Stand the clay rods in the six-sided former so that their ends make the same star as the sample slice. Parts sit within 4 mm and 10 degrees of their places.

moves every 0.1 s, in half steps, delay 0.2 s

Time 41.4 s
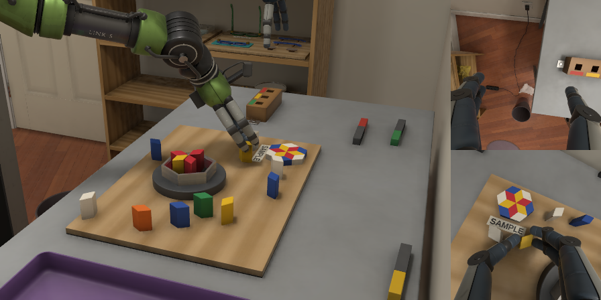C525 R511609489555582482506475403015t500483645i512514646m488516647e404526458 L532586608509599505467507406126t500575645i512426647m488426647e458517578

R497494500t500502499i500498499m500497499
R497478500499498498500t500502500
R495458497499494498500
R483432483500486500500
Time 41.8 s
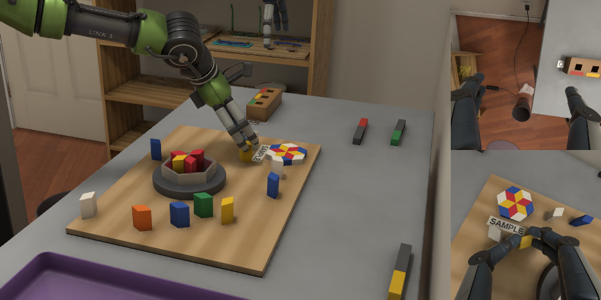C525 R511608489555582482506475403012t500484645i512512646m488515646e404526458 L532586608509599504467507406126t500575645i512426647m488426647e459517578

R470416463498478501500
R448422439498468501500
R433436420498462501500
R422458406497458500500
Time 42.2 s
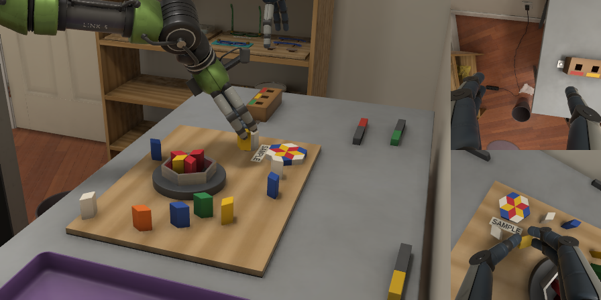C525 R509600487556582485512475404012t500484645i512511645m488515647e399528455 L532586608509599504467507406126t500575645i512426647m488426647e459517578

R420478403497456500500
R427496412497460500500
R441508429498468501500
R461510454498480501500
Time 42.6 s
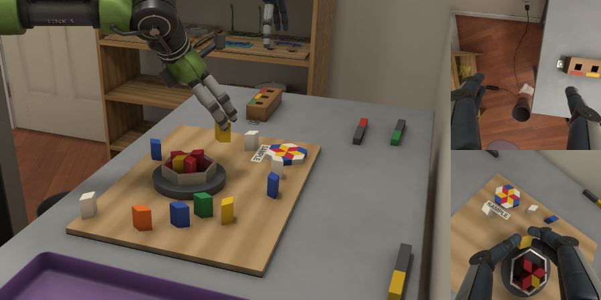C525 R498592474557582497532474409011t500485645i512511645m488515647e386530450 L532586608509599504467507406126t500575645i512426647m488426647e459517578

R478508476
hold
hold
hold
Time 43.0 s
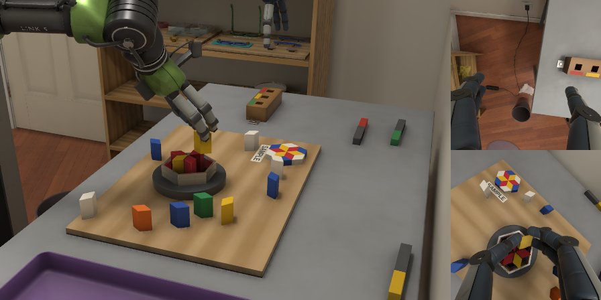C525 R491593466557582505545474415011t500485645i512511645m488515647e381530449 L532586608509599504467507406126t500575645i512426647m488426647e459517578

hold
R496502495501498502500
R496506495
R496512495
R495518497
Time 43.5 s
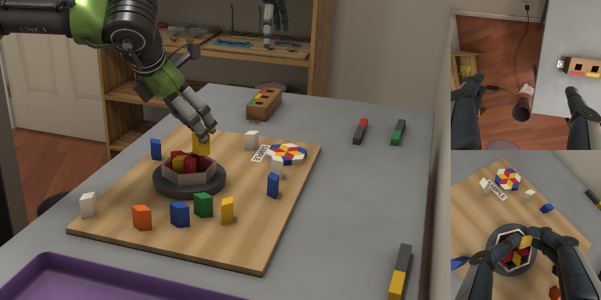C525 R490593465556582505546474415011t500485645i512511645m488515647e381530449 L532586608509599505467507406126t500575645i512426647m488426647e459517578

R492522499
R490524500
R488524502
R491522502
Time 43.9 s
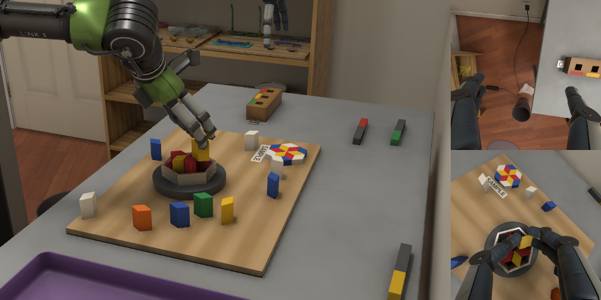C525 R490596465556583505546474415011t500485645i512511645m488515647e381530449 L532586608509599505467507406126t500575645i512426647m488426647e459517578

hold
hold
hold
R499500498
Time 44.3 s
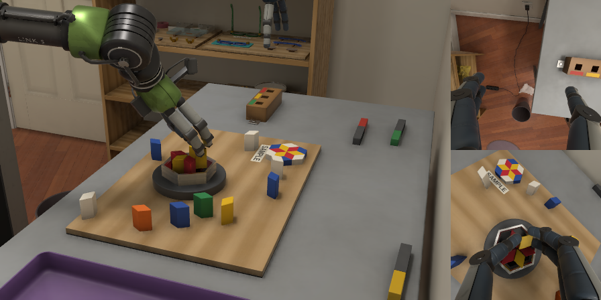C525 R489600465556583506546474415011t500485645i512511645m488515647e381530449 L532586608509599505467507406126t500575645i512426647m488426647e459517578

hold
hold
Rm500498499
Rt500501500m500499500
Rt500499500i500501500m500501500
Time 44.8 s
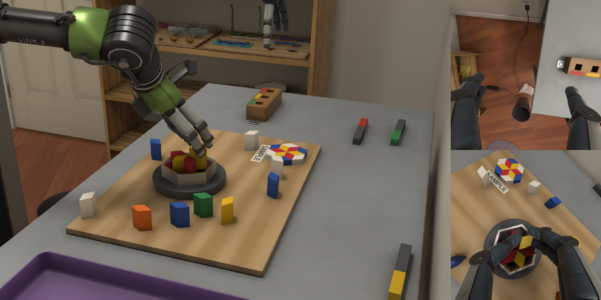C525 R489600465556583506546474415011t500485645i512511645m488515647e381530449 L532586608509599505467507406126t500575645i512426647m488426647e459517578

Rt500498500i500503500m500502500
Rt500497500m500503500
hold
R497496500i500503501
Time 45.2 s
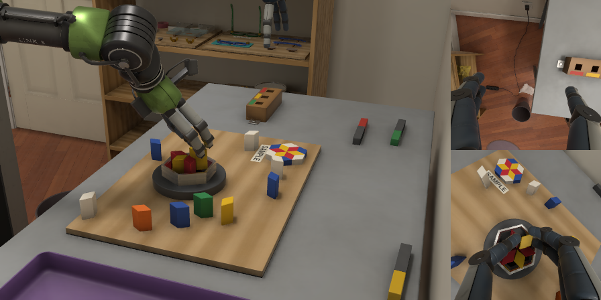C525 R489600465556583506546474415014t500483645i512513645m488516647e381530449 L532586608509599505467507406126t500575645i512426647m488426647e459517578

R497476500i500503501
R496458498502502499500t500497500i500506501m500503500
R499458496501514502500
R501474492501528502500t500497500i500504500
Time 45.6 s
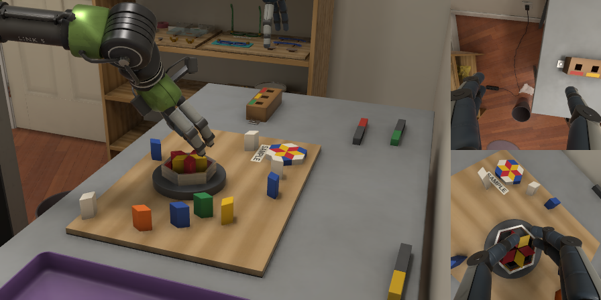C525 R489598466556583506546474415019t500481645i512516646m488518647e381530449 L532586608509599505467507406126t500575645i512426647m488426647e459517578

R506488488501540502500
R507496484501546502500
R509498480501550502500
R510500477501550502500
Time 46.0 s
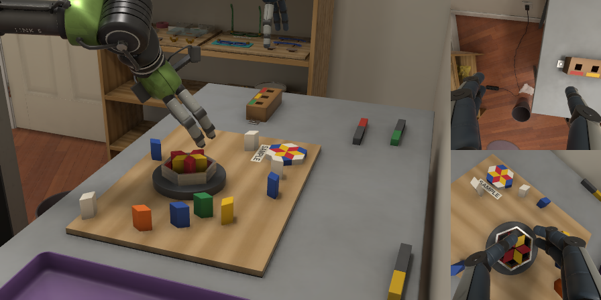C525 R489594464556583499536475410025t500478645i512520646m488521647e379530450 L532586608509599504467507406126t500575645i512426647m488426647e459517578

R511500476501550502500
R513500474501550502500
R513500472501550502500
R513500472501550502500
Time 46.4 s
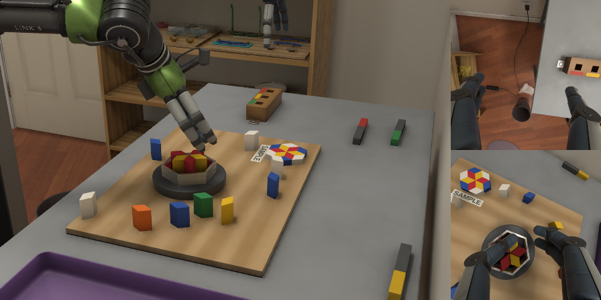C525 R491594460552584483507476403026t500478645i512521646m488521647e378530450 L532586608509599505467507406126t500575645i512426647m488426647e459517578

R515502470501550502500
R515502470501550502500
R513504469501550502500
R513502469501548502500
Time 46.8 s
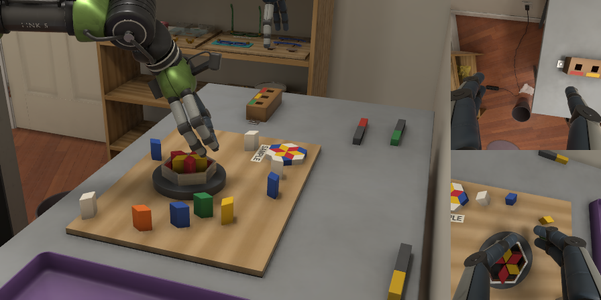C525 R494595455544585470481476405026t500478645i512521646m488521647e380530450 L532586608509599505467507406126t500575645i512426647m488426647e459517578

R515504468501548502500
R514504466501550502500
R515504468503550500500
R515506468503550500500
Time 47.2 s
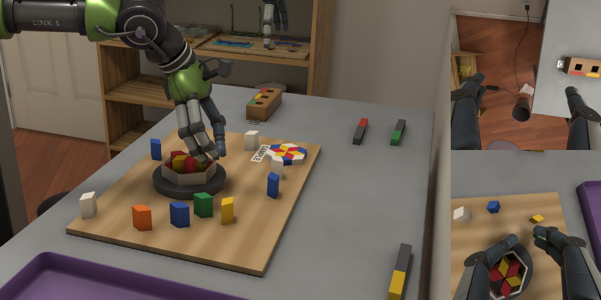C525 R496596450533586460456477413026t500478645i512521646m488521647e384530450 L532586608509599505467507406126t500575645i512426647m488426647e459517578

R515508468503550500500
R514508466503550500500
R514510466502550499500
R515510465502550499500
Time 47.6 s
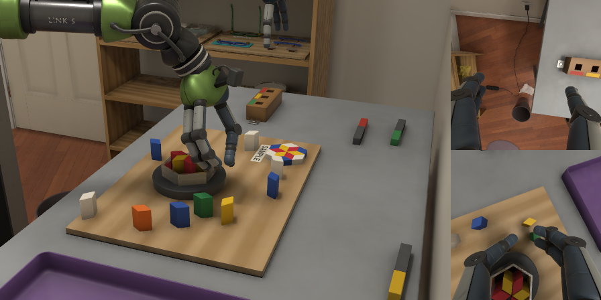C525 R498597445520586454434478429026t500478645i512521646m488521647e390530450 L532586608509599505467507406126t500575645i512426647m488426647e459517578

R514514466503548500500
R514516466503548500500
R514522466503548500500
R512526470502546499500
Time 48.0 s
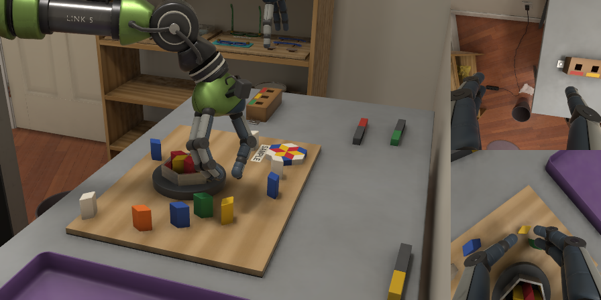C525 R501599439507587452417478449026t500478645i512521646m488521647e397529451 L532586608509599505467507406126t500575645i512426647m488426647e459517578

R508520478500534500500
hold
R501502494500508500500
hold
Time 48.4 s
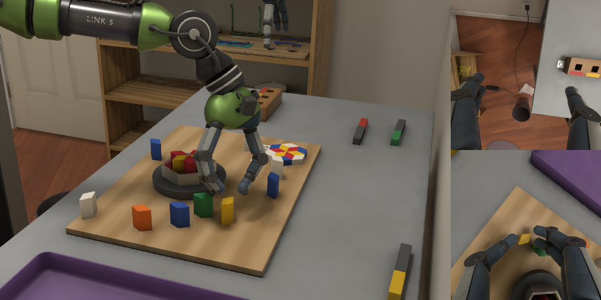C525 R502603435496588452408479468026t500478645i512521646m488521647e405527451 L532586608509599505467507406126t500575645i512426647m488426647e459517578

hold
hold
R496512498
R495522497
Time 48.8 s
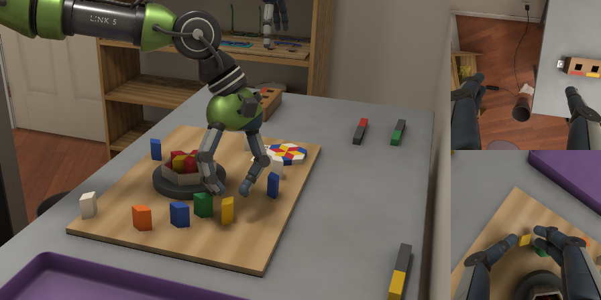C525 R503603434494588452407478471026t500478645i512521646m488521647e406526451 L532586608509599505467507406126t500575645i512426647m488426647e458517578

R495530497
R496528498
hold
R497510500
